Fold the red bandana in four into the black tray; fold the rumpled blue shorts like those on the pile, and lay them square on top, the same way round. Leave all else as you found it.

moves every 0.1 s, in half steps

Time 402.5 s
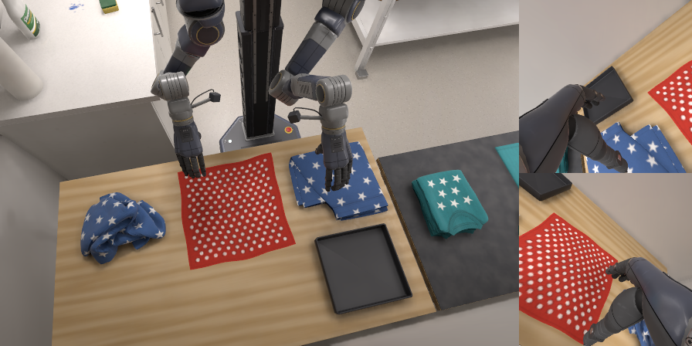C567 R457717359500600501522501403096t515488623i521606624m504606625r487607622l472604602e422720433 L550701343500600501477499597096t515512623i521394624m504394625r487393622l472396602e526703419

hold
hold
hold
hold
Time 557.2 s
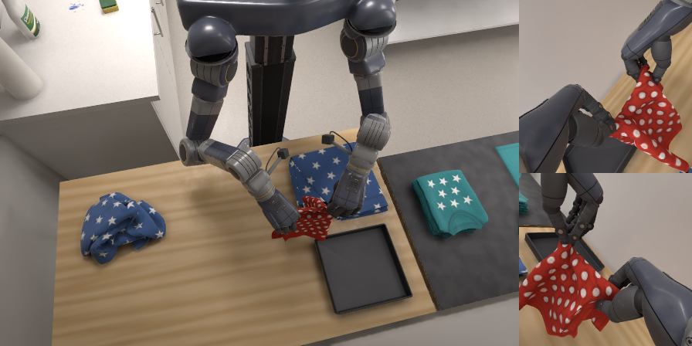C567 R525715309520597490564479426000t515536625i521551626m505550626r487547621l473549609e452722369 L555708316486597483529521593000t520459624i521449626m508450625r487453622l472451609e602720392

hold
hold
hold
hold
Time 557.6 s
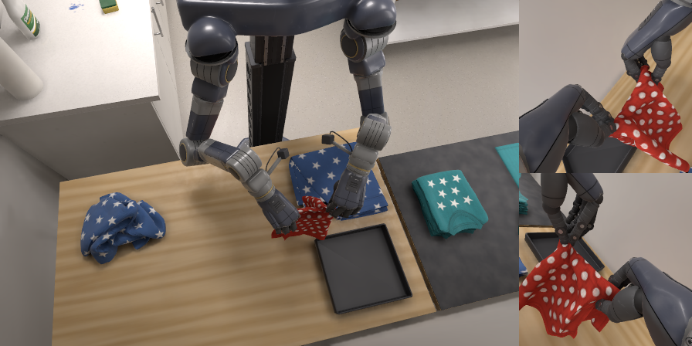C567 R525715309520597490564479426000t515536625i521551626m505550626r487547621l473549609e452722369 L555708316486597483529521593000t520459624i521449626m508450625r487453622l472451609e602720392

hold
hold
hold
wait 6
R507498504 L507498504
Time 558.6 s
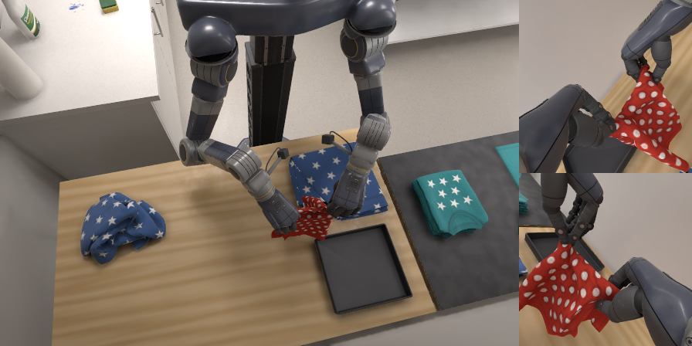C567 R525715309520597490564479426000t515536625i521551626m505550626r487547621l473549609e452722369 L555708316486597483529521593000t520459624i521449626m508450625r487453622l472451609e602720392

R512498507 L512498507
R522498510502500501500 L522498510503498499500
R530498512503500502500 L532498513
R538498514503500504500 L541498514503498499500
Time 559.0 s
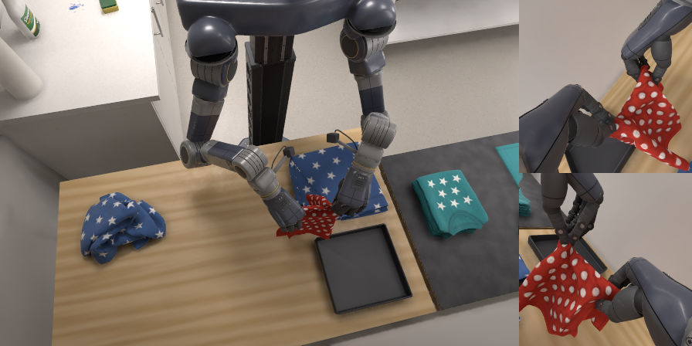C567 R530715310519598491564480426000t515536625i521551626m505550626r487547621l473549609e454721366 L559708318486598484528520594000t520459624i521449626m508450625r487453622l472451609e603721394

R544500516503500504500 L544500516503496499500
R546500517503500502500 L548500517504496497500
R545498518503500502500 L547498519505496498500
R545496518503500502500 L548498517505496498500
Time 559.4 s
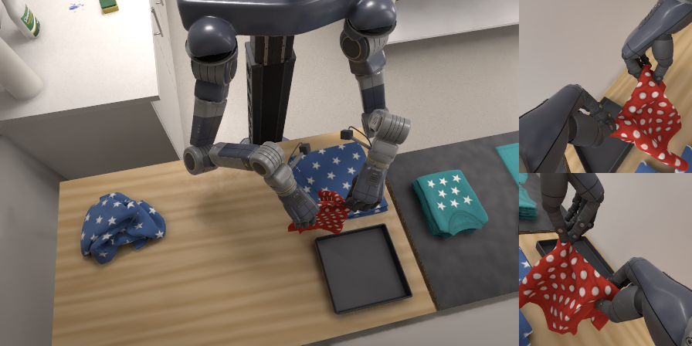C567 R538715313517598493565483426000t515536625i521551626m505550626r487547621l473549609e459719360 L568708320487598486526517595000t520459624i521449626m508450625r487453622l472451609e604722397

R546498517503500502500 L546500517505496498500
R546502517503500504500 L546502517505496498500
R545504518503500504500 L545504518505498498500
R545508518503500502500e524486477 L545508518504498497500
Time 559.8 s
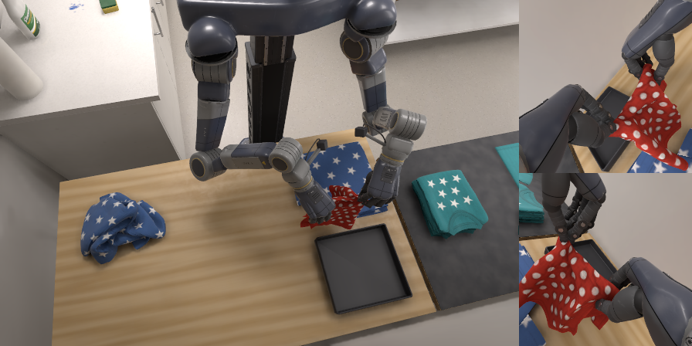C567 R550715317515599496565487425000t515536625i521551626m505550626r487547621l473549609e465716354 L580709324488599490523513596000t520458623i521449626m508450625r487453622l472451609e606722400

R543514517503500502500 L543514517504496497500
R541518516503500502500 L541518516505496498500
R540522515503500502500 L540522515505496498500
R534526510504500505500 L535526508505494498500
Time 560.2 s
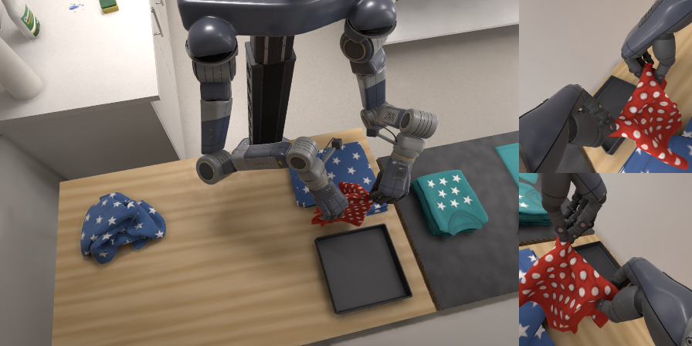C567 R559719320513599499565491425000t515536625i521551626m505550626r487547621l473549609e471714351 L589713328489599493521509597000t520458623i521449626m508450625r487453622l472451609e606724405

R528530500504500505500 L529528498505494498500
R520526481503500502500 L521526479505494498500
R512520466503500502500 L513522464505494498500e514488487
R510516458503500502500 L510518458
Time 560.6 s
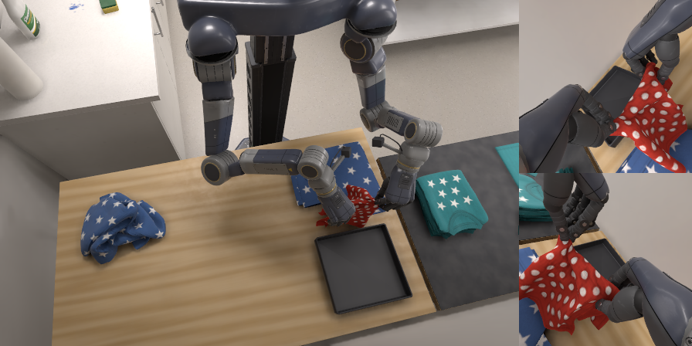C567 R564725318510599502565495425000t515536625i521551626m505550626r487547621l473549609e474713350 L594718325490599496517505598000t520458623i521449626m508450625r487453622l472451609e607723405

R509516459 L510516458503498499500
R508518461502500501500 L507518458503498499500
R508518461502500501500 L507520458501500498500
R507520463501500503500 L507522458501500498500
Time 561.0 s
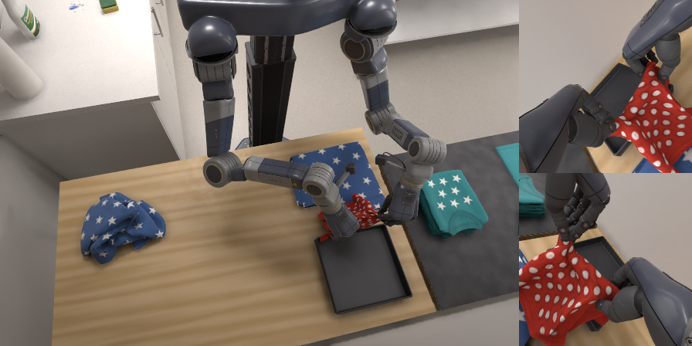C567 R567730307508600504566498425000t515536625i521551626m505550626r487547621l473549609e476710347 L597723314491600499516502599000t520458623i521449626m508450625r487453622l472451609e609720400

R507522463502500501500 L509522459503500499500
R507522463502500501500 L508522461503500499500
R507522463 L508522461
R506520464 L506524460
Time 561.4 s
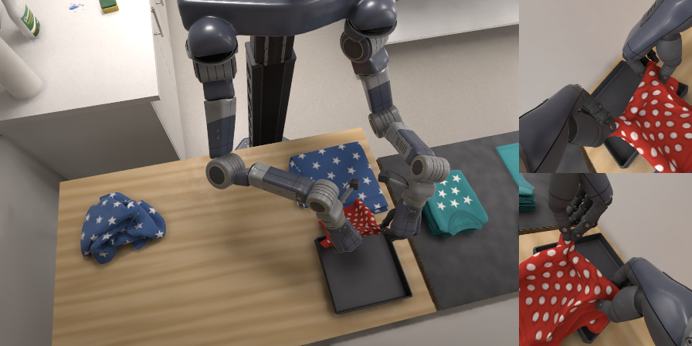C567 R569735299507600506566500425000t515536625i521551626m505550626r487547621l473549609e479708345 L599729305491600502516500599000t520458623i521449626m508450625r487453622l472451609e610718396

R506520464500500500500e510484487 L508524461
R505522466 L508524461
R505522466 L508524461
R507524467 L506524460
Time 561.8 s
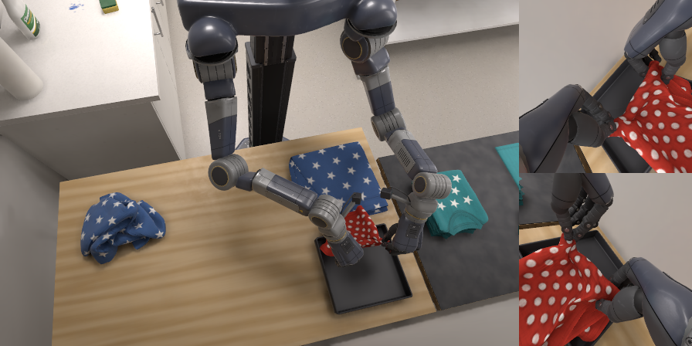C567 R570739292506600506566500425000t515536625i521551626m505550626r487547621l473549609e481705343 L601734297491600502516500599000t520458623i521449626m508450625r487453622l472451609e611715391

R507524467 L508524461
R507522467 L507526463
R506522469 L507526463
R504522468 L507526463
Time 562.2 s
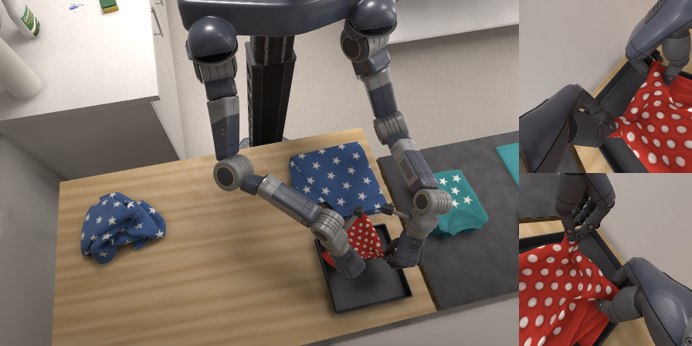C567 R572745284507600506566500425000t515536625i521551626m505550626r487547621l473549609e486703342 L603740288491600502516500599000t520458623i521449626m508450625r487453622l472451609e610712386

R503522470 L507524463
R503522474 L506522469
R503516479 L505520475
R503512486 L504514481
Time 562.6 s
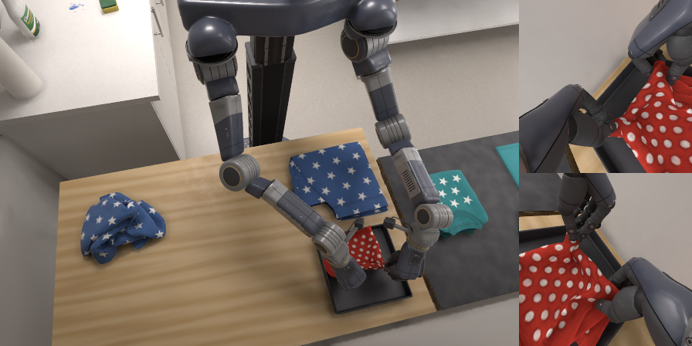C567 R574750277507600506566500425000t515536625i521551626m505550626r487547621l473549609e490700341 L605746279491600501516500599000t520458623i521449626m508450625r487453622l472451609e609708380

R500506491 L500508488
R499502497 L500502496
hold
hold
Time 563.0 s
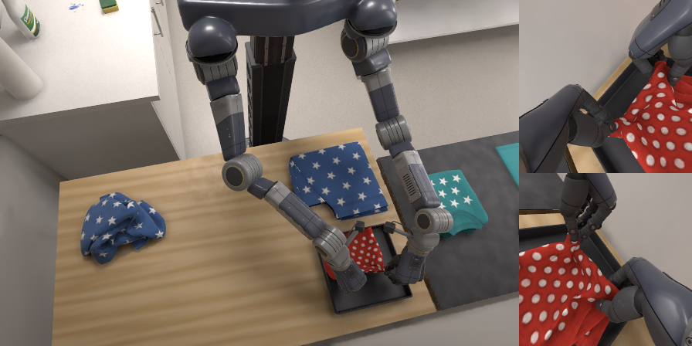C567 R574752275507600506566500425000t515536625i521551626m505550626r487547621l473549609e492699341 L606747277491600501516500599000t520458623i521449626m508450625r487453622l472451609e609707379

hold
hold
hold
R496498503 L496498503
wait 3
R497498501 L498498499
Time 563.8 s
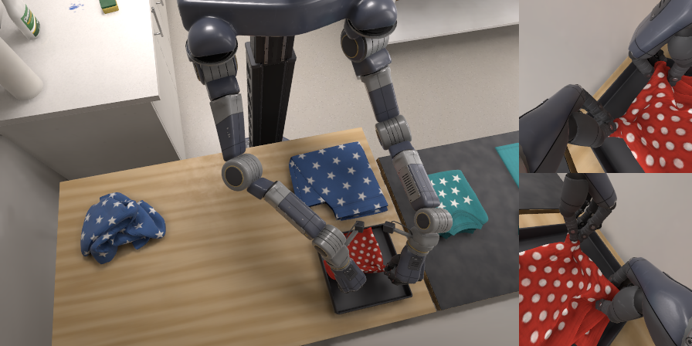C567 R574752275507600506566500425000t515536625i521551626m505550626r487547621l473549609e491699341 L605747277491600501516500599000t520458623i521449626m508450625r487453622l472451609e609707379

R498500499 L499500497
R502502497 L502502497
R503504495499502502500 L503506495501498498500
R502504492 L504508493
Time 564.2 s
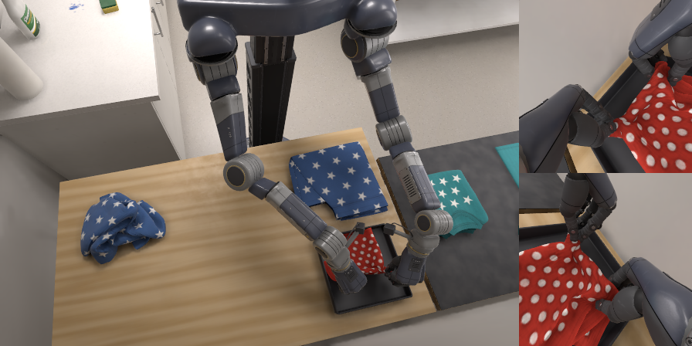C567 R575752274507600506566500425000t515536625i521551626m505550626r487547621l473549609e493698341 L606748276491600501516500599000t520458623i521449626m508450625r487453622l472451609e609706378

R502506492499502502500 L503510490499498497500
R502508492 L503510490
R502508492497502501500 L502510492499498497500
R501508494 L502512492
